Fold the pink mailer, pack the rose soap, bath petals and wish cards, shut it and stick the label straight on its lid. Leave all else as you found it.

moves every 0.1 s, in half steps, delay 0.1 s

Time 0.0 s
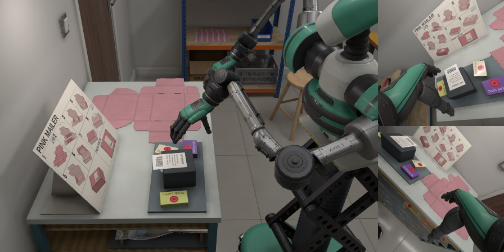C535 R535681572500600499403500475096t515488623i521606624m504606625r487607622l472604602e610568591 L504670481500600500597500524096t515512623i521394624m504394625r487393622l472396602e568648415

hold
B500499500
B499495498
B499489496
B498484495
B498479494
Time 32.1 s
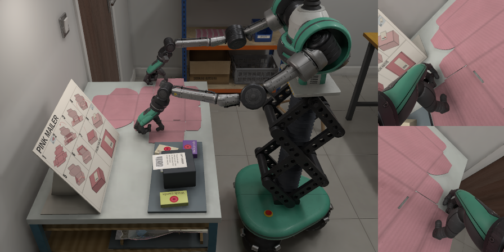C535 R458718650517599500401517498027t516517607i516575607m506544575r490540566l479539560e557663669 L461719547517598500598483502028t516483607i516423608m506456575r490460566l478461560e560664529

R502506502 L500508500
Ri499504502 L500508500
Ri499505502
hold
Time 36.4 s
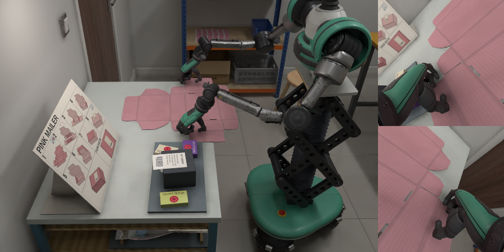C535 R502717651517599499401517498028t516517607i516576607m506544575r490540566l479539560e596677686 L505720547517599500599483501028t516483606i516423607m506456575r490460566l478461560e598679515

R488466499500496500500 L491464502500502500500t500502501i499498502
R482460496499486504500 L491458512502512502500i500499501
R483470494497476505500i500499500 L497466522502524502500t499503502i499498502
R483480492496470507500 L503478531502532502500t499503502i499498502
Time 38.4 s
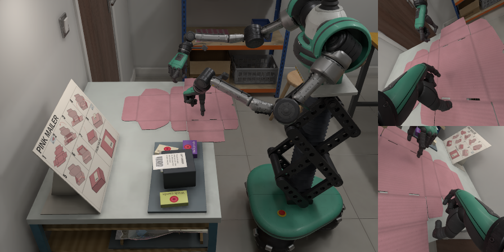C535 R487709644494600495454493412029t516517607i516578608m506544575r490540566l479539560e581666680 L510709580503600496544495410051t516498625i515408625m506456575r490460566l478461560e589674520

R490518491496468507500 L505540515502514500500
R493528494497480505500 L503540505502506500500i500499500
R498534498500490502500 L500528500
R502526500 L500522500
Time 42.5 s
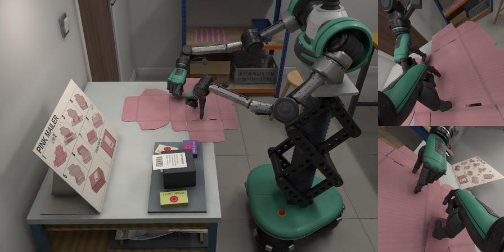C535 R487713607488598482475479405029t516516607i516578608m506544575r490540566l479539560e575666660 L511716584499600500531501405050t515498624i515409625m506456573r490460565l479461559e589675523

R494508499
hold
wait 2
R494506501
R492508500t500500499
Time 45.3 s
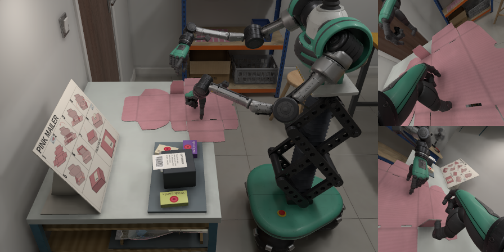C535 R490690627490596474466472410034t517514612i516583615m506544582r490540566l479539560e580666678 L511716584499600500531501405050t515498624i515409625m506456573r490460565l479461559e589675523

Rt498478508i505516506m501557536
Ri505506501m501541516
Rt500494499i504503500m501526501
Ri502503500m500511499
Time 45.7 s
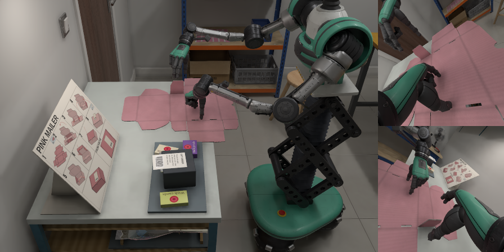C535 R490690627490596474466472410095t515490624i522603625m506598626r490540566l479539560e580666677 L511716584499600500531501405050t515498624i515409625m506456573r490460565l479461559e589675523

hold
hold
hold
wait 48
R532492495496512501500t499504501i500499500m500499500
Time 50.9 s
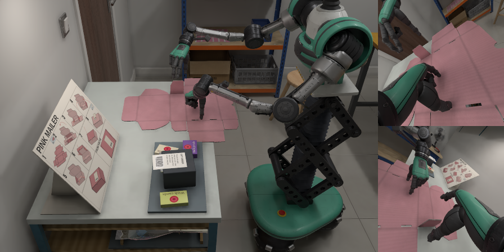C535 R490690627490596474466472410096t516488623i523604625m506606625r490540566l479539560e580666678 L511716584499600500531501405050t515498624i515409625m506456573r490460565l479461559e589675523

R570480491491524504500t499507502
R597480487488530508500t500517504i500495502m500493501r500500498l500500498
R602486486486528507500t500505500i501501499m500497500r500500499l500500499
R602504482487526505500t500501499i501496499m500493500r500500501
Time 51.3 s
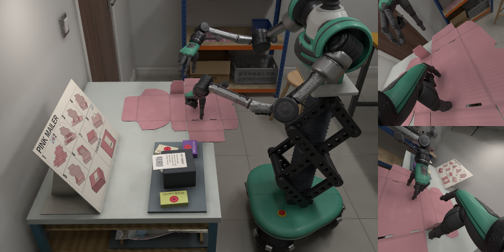C535 R503686625483594471456467417090t515496625i523599627m506604626r490540566l479539560e594675686 L511716584499600500531501405050t515498624i515409625m506456573r490460565l479461559e589675523

R601524482488522506500t500498498i500493499m500490499r500500501l501500501
R600542484491520504500t500505499i500490499m500489499
R598552485493516505500t500505500i500496500m500489500
R596556485493514505500t500509500i500495500m500495500
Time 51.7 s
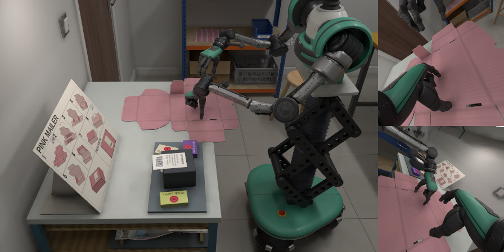C535 R525690622473590467444457429077t515500624i524591625m506592625r490540566l479539560e619684693 L511716584499600500531501405050t515498624i515409625m506456573r490460565l479461559e589675523

R591558486493514505500i500495500m501494500
R583562486495514503500t500510500i500491500m501495500
R571566487495512503500t500504500i500495500m500495500e607496479
R543568491t500504500i500495500m500495500
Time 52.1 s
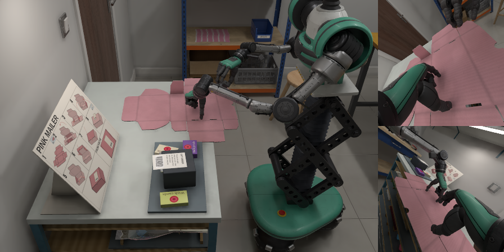C535 R546702618465587466438451438057t515511624i524582625m507583625r490540566l479539560e650685691 L511716584499600500531501405050t515498624i515409625m506456573r490460565l479461559e589675523

R515568497500502500500i500498500m500499500
R486556499t501513499i500493499m500494499r500501498l500500498
R468540497t500502500i500499500m500499500r500501500l499500500
R455518498i500501500l500500501
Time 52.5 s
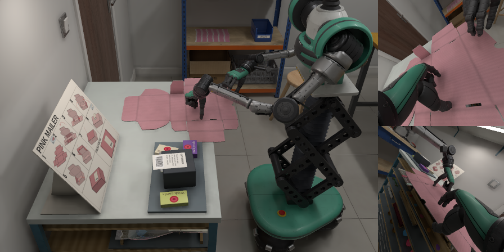C535 R549714617463586466438450440044t516518624i524576625m506578625r490540565l479539559e652685691 L511716584499600500531501405050t515498624i515409625m506456573r490460565l479461559e589676523

R451498497t499496500r500500501
R459478499t498499500l501500500
R469460499t497503500
R474452498t496508500
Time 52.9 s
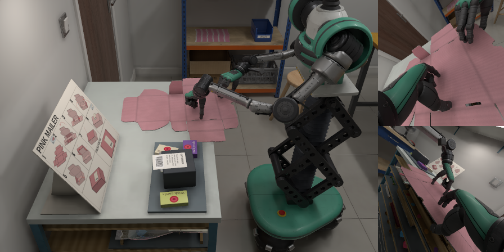C535 R543714617464587466437450440057t517507624i524579625m506579625r490541566l479539560e647687690 L510716584498600500532500405050t515497624i513408625m506456573r490460565l479461559e589675523

R472450496t496511500
R464454496500500500500t496513500e471510485
R458458497t496514499
R450468495t497514499
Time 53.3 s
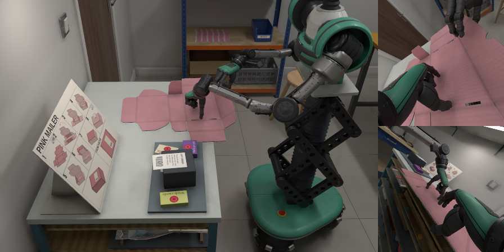C535 R539704617464587466437450440056t516508624i524579625m506579625r490541566l479539560e642688688 L510716584498600500532500405050t515497624i513408625m506456573r490460565l479461559e589675523

R446476494t497513499
R442486493503500495500
R441496491509500488500t498512499
R440504493511500488500
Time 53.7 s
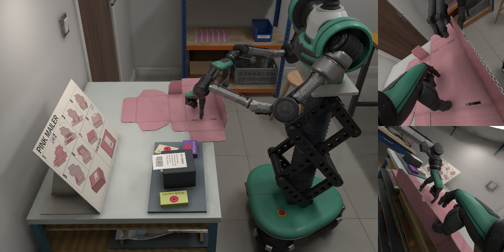C535 R530699616465588467437452440050t514514624i524579625m506579625r490541566l479539560e632690686 L510716584498600500532500405050t515497624i513408625m506456573r490460565l479461559e589675523

R444512495
R448522496
R451528497t499508499
R464524498
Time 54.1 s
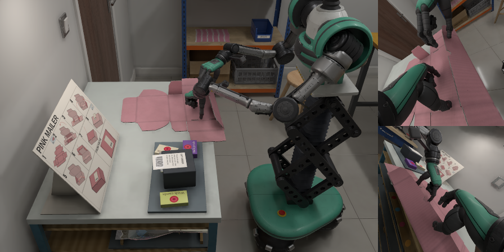C535 R520701615470591471434458437046t515518624i524579625m506579625r490541566l479539560e621690682 L510716584498600500532500405050t515497624i513408625m506456573r490460565l479461559e589675524

Rt497506500
Rt496506500
Rt495506500
Rt494505499
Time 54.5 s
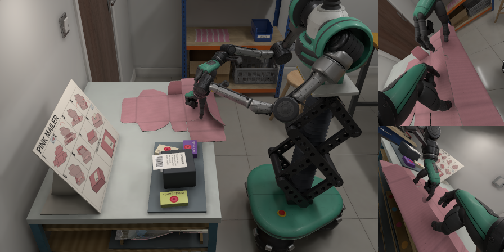C535 R517702615470591472434458437048t517516625i524579625m506579625r490541566l479539560e618690682 L510716584498600499532500405050t515497624i512407625m506456573r490460565l479461559e589675524

R502506500495500505500
R522492503492500508500
R536484504t494504500
R546484504495498503500t496501500e550502513
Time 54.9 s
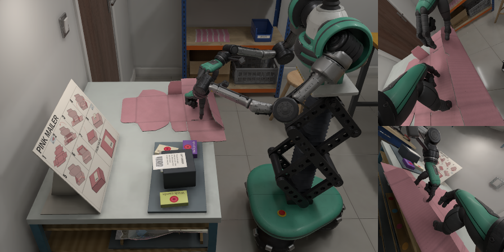C535 R520700615467589469435455439045t514519624i524579625m506579625r490541566l479539560e622690683 L510716584498600500532500405050t516497624i513408625m506456573r490460565l479461559e589675523

R550494505498498502500e553502512
R552506504t499498500m500499500e556498515
R545514510500496500500t501492500i500504500m500504500
R534516522500490500500t502496500i500500501m500499500
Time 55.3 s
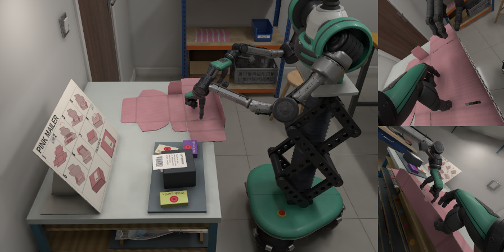C535 R532699616466588467436453439045t511519624i524579625m506579625r490541566l479539560e632690685 L510716584498600500532500405050t516497624i513408625m506456573r490460565l479461559e589675523

R518514539500480498500t503492500i500505500m500505500
R502510554500470498500t503497500i500501500m500501500
R483522566498466500500t502493500i500506499m500506500e470462559
R468540569496468499500t501489500i500510500m500510500e467480527
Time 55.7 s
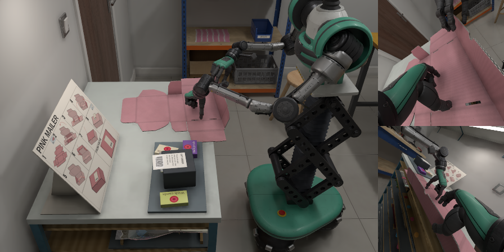C535 R536702624471588463447453429056t514512624i524583626m506583625r490541566l479539560e635683697 L510716584498600500532500405050t516497624i513408625m506456573r490460565l479461559e589675524

R471534549496478501500t500485500i500515500m500515500
R483514521t500488500
hold
R496502499500500498500
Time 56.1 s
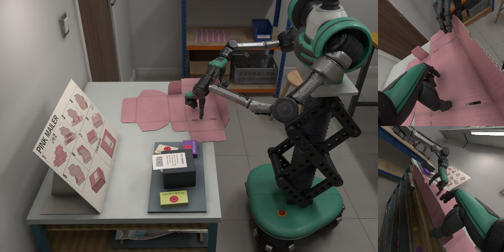C535 R532707632475587458457451424086t515496624i524598626m507597625r490541566l479539560e630681700 L510716584498600500532500405050t516497624i513408625m506456573r490460565l479461559e589675523

R494502501
R479500501500496498500
R460498503500492500500
R449494501500490500500
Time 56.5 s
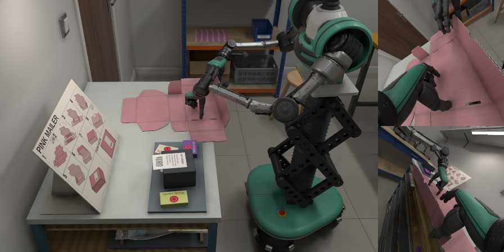C535 R530706633477587457458451423088t515495624i524598625m507598625r490541566l479539560e629681700 L510716584498600500532500405050t516497624i513408625m506456573r490460565l479461559e589675523

R448490496500488498500
R452486487500486498500
R456486478500484500500
R462488467500482500500
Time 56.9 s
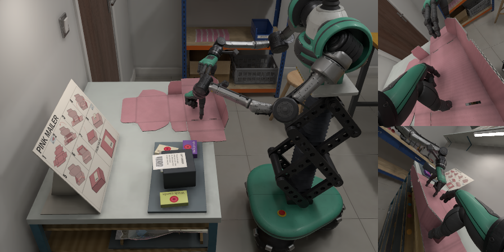C535 R521704631481588456465452420089t516494624i524598625m507598625r490541566l479539560e617681697 L510716584498600500532500405050t516497624i513408625m506456573r490460565l479461559e589675523

R470490458500482500500
R480494454500480500500t498502501
R490496453500480500500t498503501
R501500451498480500500t498504501
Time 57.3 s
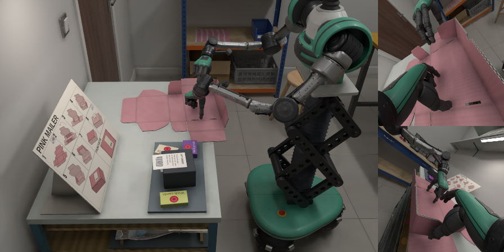C535 R517701623487588454477452415090t515493624i524598625m507598625r490541566l479539560e606680691 L510716584498600500532500405050t516497624i513408625m506456573r490460565l479461559e589675523

R509504453498478500500
R518508459500476498500t499504500
R523508462500476498500
R530512468500480500500t500503500
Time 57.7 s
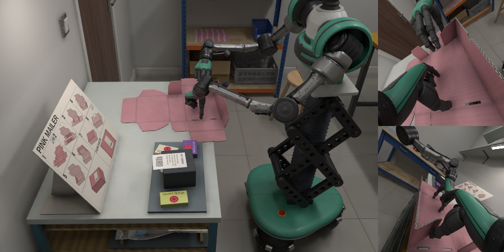C535 R521702614495588452491452413088t514495624i524598625m507598625r490541566l479539560e600680686 L510716584498600500532500405050t516497624i513408625m506456573r490460565l479461559e589675523

R532514475500482500500t501502501
R524512485
R508506494498496498500t502501501
Rt502501500
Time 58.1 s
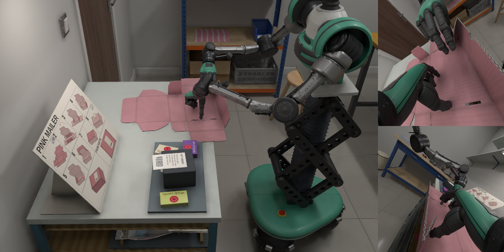C535 R527703610499588452500452412087t513496625i524598625m507598625r490541566l479539560e600681684 L510716584498600500532500405050t516497624i513408625m506456573r490460565l479461559e589675523

hold
Rt502500500
hold
Rt502499500
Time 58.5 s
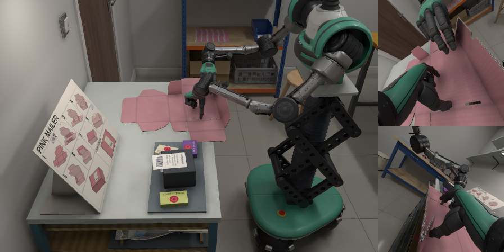C535 R527703610500587451500451413087t515496625i524598625m507598625r490541566l479539560e600681684 L510716584498600500532500405050t516497624i513408625m506456573r490460565l479461559e589675523

hold
R494502501
R475488521500504500500
R454470549500512500500
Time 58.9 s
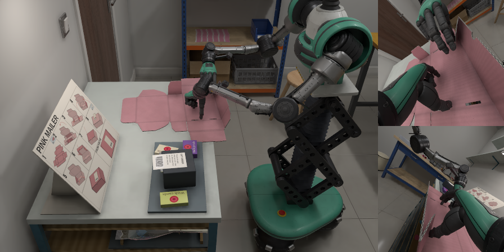C535 R526702611499587451499451413087t516496625i524598625m507598625r490541566l479539560e600681684 L510716584498600500532500405050t516497624i513408625m506456573r490460565l479461559e589675523

R456470576500514500500t501499499
R475482593500514500500t500499500
R489498602494510499500t499499500
R493506605490504500500t499500500
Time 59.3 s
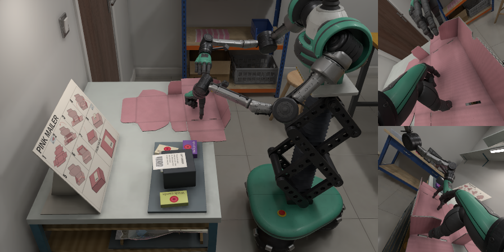C535 R521698626495587451492451413088t516495624i524598625m507598625r490541566l479539560e600678689 L510716584498600500532500405050t516497624i513408625m506456573r490460565l479461559e589675523

R494514607486500499500
R492514607485500501500
R493514605485500501500
R493514603485500501500e490480518
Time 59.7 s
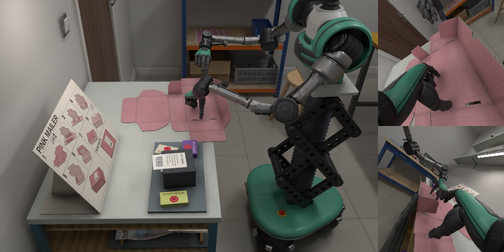C535 R520699648493582443492442419088t515495624i524598625m507598625r490541566l479539560e604676695 L510716584498600500532500405050t516497624i513408625m506456573r490460565l479461559e589675523

R495528587488500499500
R494546562492500500500
R493562531496498499500
R492564508
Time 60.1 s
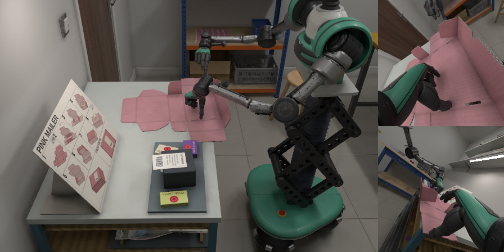C535 R520705664493576436492436424088t515495624i524598625m507598625r490541566l479539559e601673697 L510716584498600500532500405050t516497624i513408625m506456573r490460565l479461559e589675523

R494546499
R496522499
hold
hold
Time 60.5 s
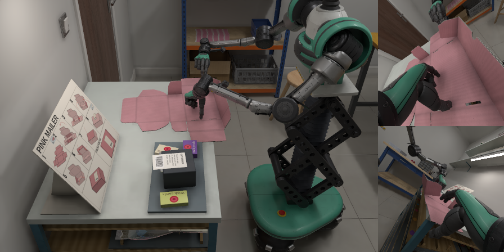C535 R519712665493576436493436424088t515495624i524598625m507598625r490541566l479539559e597673694 L510716584498600500532500405050t516497624i513408625m506456573r490460565l479461559e589675523

hold
R494504482
R495500466
R496482462
R496462472
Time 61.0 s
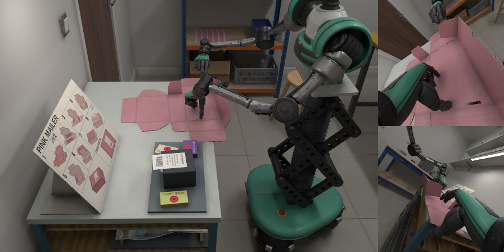C535 R519712661493577436493436424088t515495624i524598625m507598625r490541566l479539559e598674693 L510716584498600500532500405050t516497624i513408625m506456573r490460565l479461559e589675523

R495446478
R495440478
R495436476t500503501e513496515
R496438472e511496515
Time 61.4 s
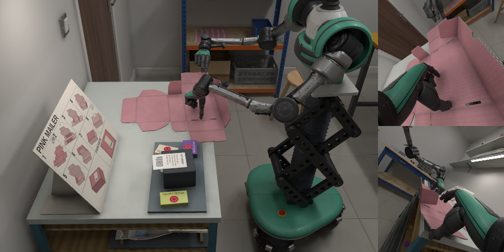C535 R520700656493577437492436423091t515493624i524598625m507598625r490541566l479539559e603675696 L510716584498600500532500405050t516497624i513408625m506456573r490460565l479461559e589675523

R498442465t499504501e508498510
R498444456
R497448452t499504501
R497454448
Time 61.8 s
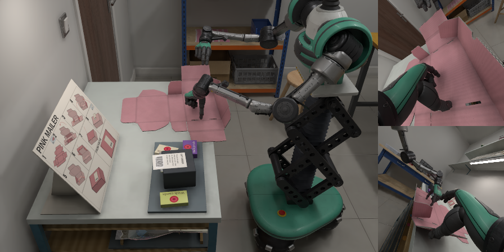C535 R521689649494577437492436423089t515494624i524598625m507598625r490541566l479539559e604675697 L510716584498600500532500405050t516497624i513408625m506456573r490460565l479461559e589676523

R498460444
R499466440
R500472436
R501478433
